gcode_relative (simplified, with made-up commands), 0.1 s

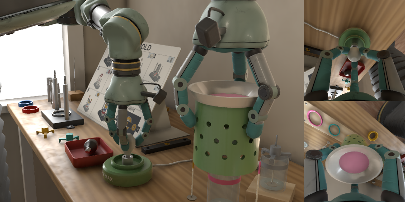R 538 -390 230, 0 0 -100, -23 97 0, 80, tips 0 -47 147, 38 25 147, -44 27 146. L 484 -76 86, 1 0 -100, -45 -89 -1, 28, tips 0 22 146, 19 -10 145, -20 -11 145. Base. Camera 302 -778 368, 31 92 -25, 95 -32 1

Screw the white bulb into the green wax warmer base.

T1 G91 G1 X0.0 Y0.0 Z0.0 A0.0 B0.0 C0.0 S64.6
T2 G91 G1 X0.0 Y0.0 Z0.0 A0.2 B0.4 C-11.1 S13.3
